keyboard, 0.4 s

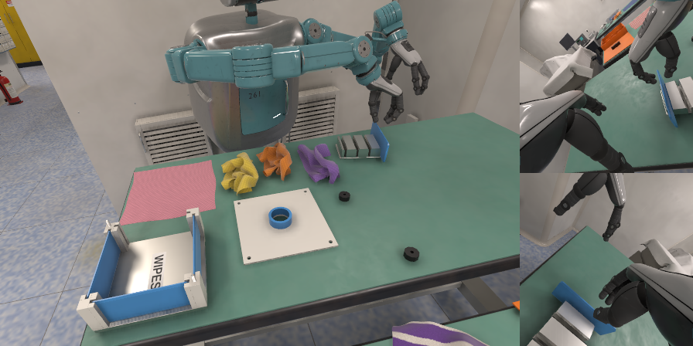R 334 387 796, 0 100 0, 100 0 -6, 17, tips 15 31 125, 21 63 125, 4 63 125. L 435 344 924, 0 100 0, -56 0 83, 96, tips 15 12 123, 21 -106 124, 4 -106 125. Base. Camera 503, -5 57 82, 100 8 0

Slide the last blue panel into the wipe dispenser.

R> d4 f19 w3
